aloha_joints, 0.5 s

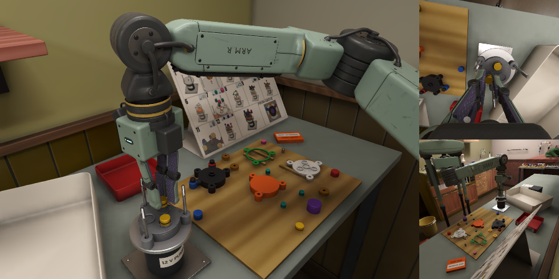R joints 15 102 -77 106 -75 99 64, 588 295 929, 0 0 -100, -49 87 0, 14. Torso joints 610. Base. Camera 200 349 1237, 83 -31 -47, -36 -93 -2
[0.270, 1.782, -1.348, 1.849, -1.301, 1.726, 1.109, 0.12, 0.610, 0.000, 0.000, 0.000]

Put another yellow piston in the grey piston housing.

[0.273, 1.765, -1.371, 1.865, -1.323, 1.705, 1.113, 0.07, 0.610, 0.000, 0.000, 0.000]
